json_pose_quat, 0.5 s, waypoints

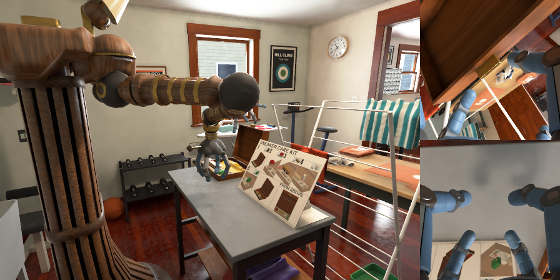R 475 -222 144, 0 0 -100, 79 62 0, 80, tips 0 -50 178, 49 0 179, 0 50 179, -49 0 179. L 959 85 329, 53 -7 -85, 12 99 0, 76, tips 0 48 179, 143 0 161, 0 -47 179, -146 0 158. Base. Camera -6 -1088 539, 47 86 -22, 87 -49 -3
{"right": {"position": [0.475, -0.222, 0.144], "rotation": [0.001, -0.436, -0.900, 0.000], "gripper": 0.080, "thumb": [0.000, -0.050, 0.178], "index": [0.049, 0.000, 0.179], "middle": [0.000, 0.050, 0.179], "ring": [-0.049, 0.000, 0.179]}, "left": {"position": [0.959, 0.085, 0.329], "rotation": [0.276, 0.057, 0.959, -0.018], "gripper": 0.076, "thumb": [0.000, 0.048, 0.179], "index": [0.143, 0.000, 0.161], "middle": [0.000, -0.047, 0.179], "ring": [-0.146, 0.000, 0.158]}, "base": [0.000, 0.000, 0.000]}

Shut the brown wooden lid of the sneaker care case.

{"right": {"rotation": [0.001, -0.436, -0.900, 0.001], "index": [0.050, 0.000, 0.179]}, "left": {"position": [0.973, 0.082, 0.301], "gripper": 0.048, "thumb": [0.000, 0.033, 0.179], "index": [0.146, 0.000, 0.158], "middle": [0.000, -0.033, 0.179]}}
